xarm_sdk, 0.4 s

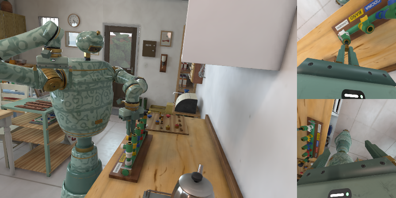R 252 -331 442, 0 0 -100, -50 -87 0, 110. L 489 -100 231, 0 0 -100, 32 95 1, 12. Base. Camera 999 -735 619, -53 80 -26, 82 57 8
right.set_servo_cartesian([251.7, -331.3, 442.0, 180.0, 0.0, -29.7])
right.set_gripper_position(850)
left.set_servo_cartesian([488.6, -99.7, 230.5, 179.7, 0.2, 161.3])
left.set_gripper_position(93)
base.move(0.0, 0.0, 0.0)

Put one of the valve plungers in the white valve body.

left.set_servo_cartesian([488.2, -98.2, 213.6, 180.3, 0.0, 161.3])
left.set_gripper_position(0)
base.move(-0.1, 0.1, 0.0)
